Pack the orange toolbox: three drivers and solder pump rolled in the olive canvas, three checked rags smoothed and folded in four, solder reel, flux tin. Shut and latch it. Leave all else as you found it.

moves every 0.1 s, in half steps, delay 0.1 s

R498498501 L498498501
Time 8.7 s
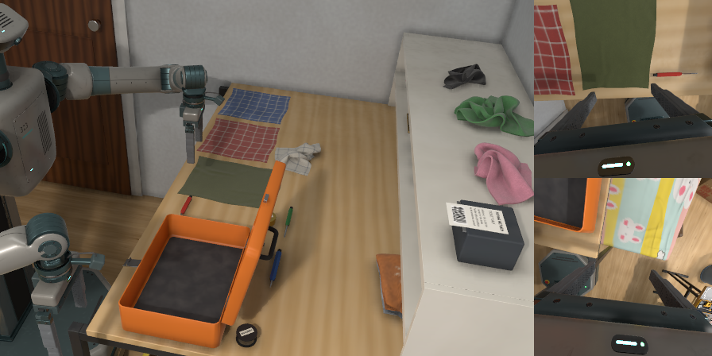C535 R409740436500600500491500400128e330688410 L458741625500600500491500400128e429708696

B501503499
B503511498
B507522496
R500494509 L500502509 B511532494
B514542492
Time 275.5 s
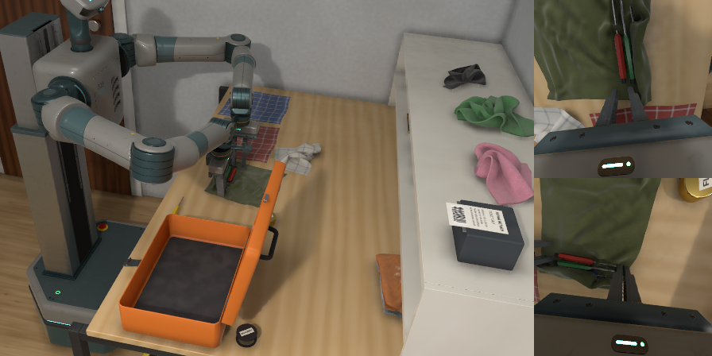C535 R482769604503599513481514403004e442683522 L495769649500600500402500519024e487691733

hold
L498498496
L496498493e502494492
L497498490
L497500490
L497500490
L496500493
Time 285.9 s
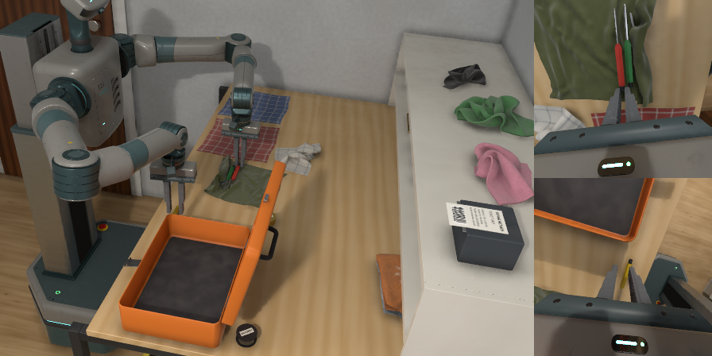C535 R447759564499600501401499511026e402677492 L495768648500600500401500515009e487690732

R477520483498514501500 L498504501
R488510491
hold
hold
hold
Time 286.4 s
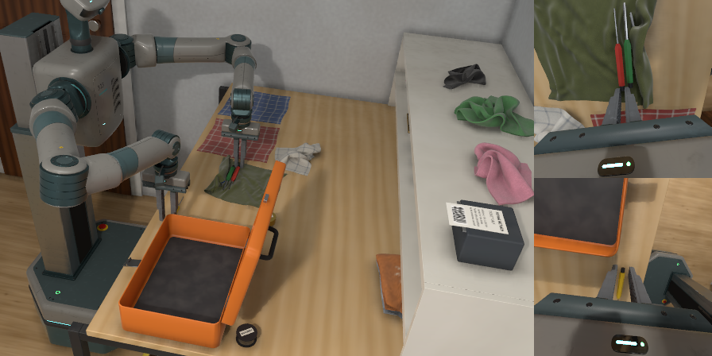C535 R444763560499600500402499519026e399678491 L495769648500600500401500515009e487690731

hold
hold
hold
R499500503 L498498501500500500515
R499502503 L498498501500500500508
R499506503
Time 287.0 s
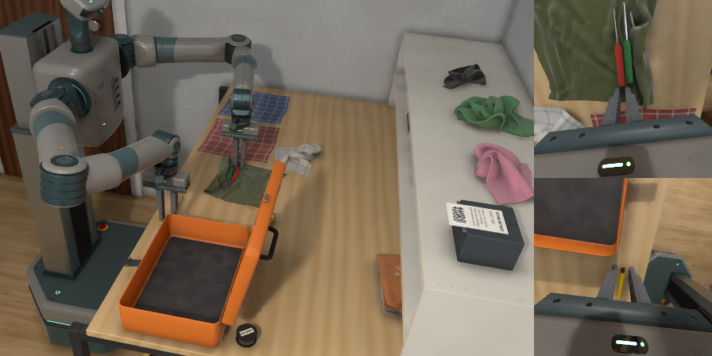C535 R444763560499600500402499519026e399678491 L495769648500600500401500515017e487690731

R499508503501500497500 L499498503
R499510503 L498494505497498499500
R499512503 L499490507
R499514503 L499484512
R499514503 L500480513
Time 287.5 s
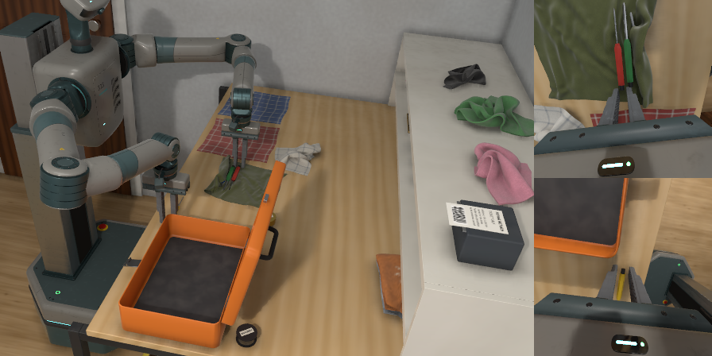C535 R444766561500600501402500519026e399680491 L495767648500600499401500514017e487690733

R498512501 L501476520500502500500
R498510501 L503472523
R498508501 L504466529500504500500
R499506503 L505462531500506500500
R499504503 L505462534500506500500
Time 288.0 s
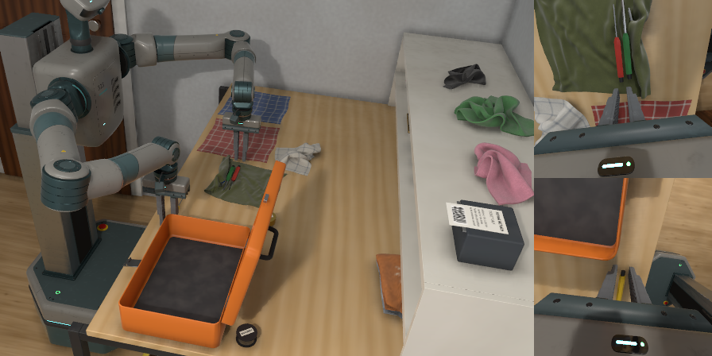C535 R444768560500600501402500519026e399681491 L497761653500600499401500516017e486687738

R499504503 L504466532500506500500
L503474526
R498502501 L502480517
hold
hold
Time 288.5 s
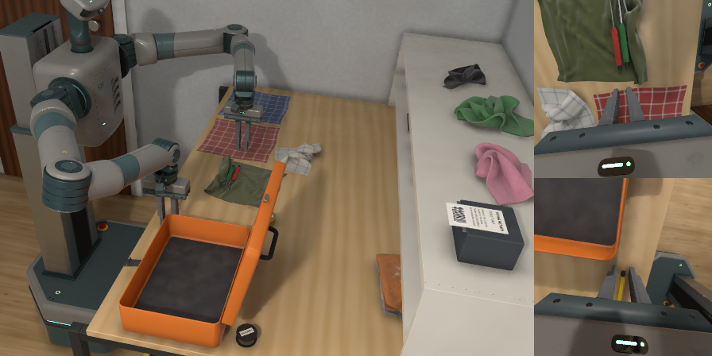C535 R444769561500600501402500519026e399682491 L497756658500600499402501519017e484684743

hold
R498498501500500500474
hold
hold
hold
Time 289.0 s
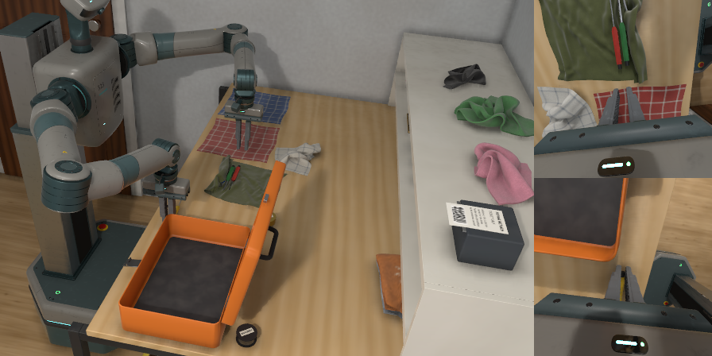C535 R444769560500600501402500519010e399682491 L497756658500600499402500519017e484684742

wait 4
R499494503
R499488503
R502478504
R503470505497500499500
R506464508
R512462514
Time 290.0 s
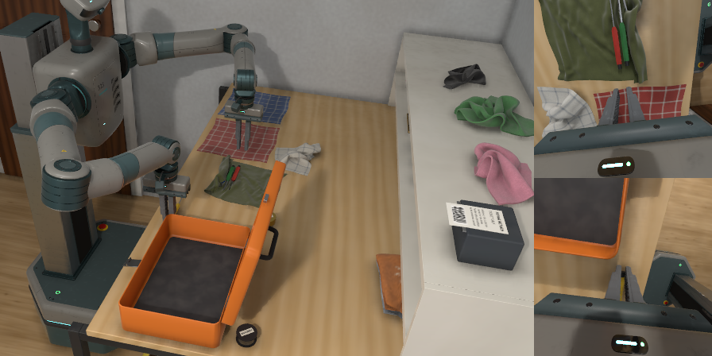C535 R444766561500600500402500519010e400680491 L497756658500600499402500519017e484684742

R527466524
R540472536e557472531
R556478549
R565480558
R570484562
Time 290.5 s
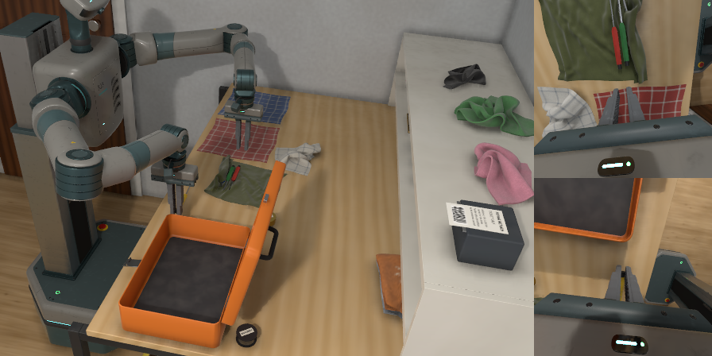C535 R453760568500600499402500519010e412675498 L497756658500600499402500519017e484684742

R571486564
R572488566
R571490564
R568494563e572492561
R563500562
